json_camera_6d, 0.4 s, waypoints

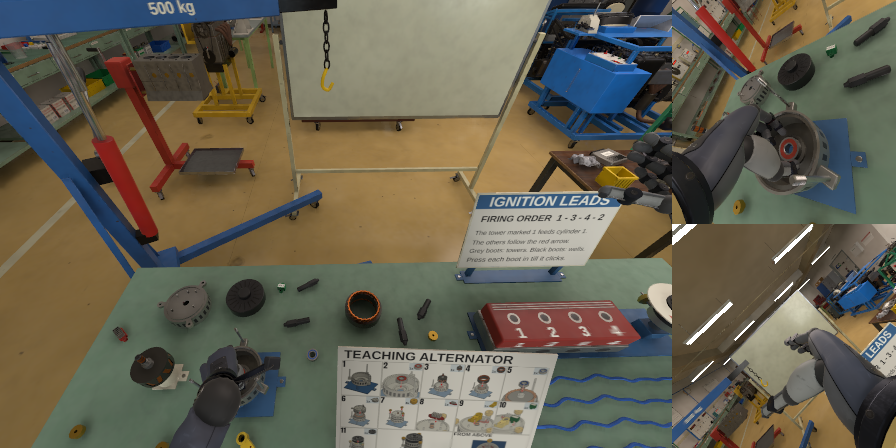R 394 -76 355, -66 -58 48, 74 -63 25, 96, tips 15 -12 123, 21 106 124, 4 106 125, -13 107 122, -28 104 102. L -240 364 651, 0 70 72, 53 61 -59, 29, tips 16 -16 125, 15 -77 126, 6 -43 73, -10 -41 64, -22 -40 57. Base. Camera 1603, 0 -70 -72
{"right": {"position": [0.394, -0.076, 0.355], "rotation": [-0.150, -0.517, -0.843, 0.739, -0.625, 0.252], "gripper": 0.096, "thumb": [0.015, -0.012, 0.123], "index": [0.021, 0.106, 0.124], "middle": [0.004, 0.106, 0.125], "ring": [-0.013, 0.107, 0.122], "little": [-0.028, 0.104, 0.102]}, "left": {"position": [-0.240, 0.364, 0.651], "rotation": [0.849, -0.379, 0.369, 0.529, 0.611, -0.589], "gripper": 0.029, "thumb": [0.016, -0.016, 0.125], "index": [0.015, -0.077, 0.126], "middle": [0.006, -0.043, 0.073], "ring": [-0.010, -0.041, 0.064], "little": [-0.022, -0.040, 0.057]}, "base": [0.000, 0.000, 0.000]}

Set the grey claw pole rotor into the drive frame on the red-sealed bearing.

{"right": {"position": [0.394, -0.076, 0.355], "rotation": [-0.150, -0.517, -0.843, 0.739, -0.625, 0.252], "gripper": 0.096, "thumb": [0.015, -0.012, 0.123], "index": [0.021, 0.106, 0.124], "middle": [0.004, 0.106, 0.125], "ring": [-0.013, 0.107, 0.122], "little": [-0.028, 0.104, 0.102]}, "left": {"position": [-0.240, 0.285, 0.568], "rotation": [0.849, -0.378, 0.369, 0.529, 0.611, -0.589], "gripper": 0.029, "thumb": [0.015, -0.016, 0.125], "index": [0.015, -0.077, 0.125], "middle": [0.006, -0.044, 0.074], "ring": [-0.010, -0.040, 0.065], "little": [-0.021, -0.039, 0.060]}, "base": [0.000, 0.000, 0.000]}
